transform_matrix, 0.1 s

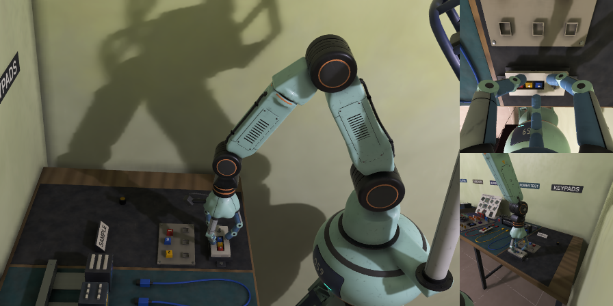R 336 -146 894, 0 0 -100, -75 -66 0, 39, tips 0 -27 146, 24 14 146, -24 14 147. Base. Camera 841 827 1883, -39 -74 -55, -91 40 11
matrix: 0.656 -0.755 0.005 0.336 -0.755 -0.656 0.002 -0.146 0.001 -0.005 -1.000 0.894; gripper: 0.039; thumb: 0.000 -0.027 0.146; index: 0.024 0.014 0.146; middle: -0.024 0.014 0.147
base: 0.000 0.000 0.000

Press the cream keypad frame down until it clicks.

matrix: 0.656 -0.755 0.004 0.336 -0.755 -0.656 0.002 -0.146 0.001 -0.005 -1.000 0.892; gripper: 0.040; thumb: 0.000 -0.028 0.147; index: 0.024 0.014 0.147
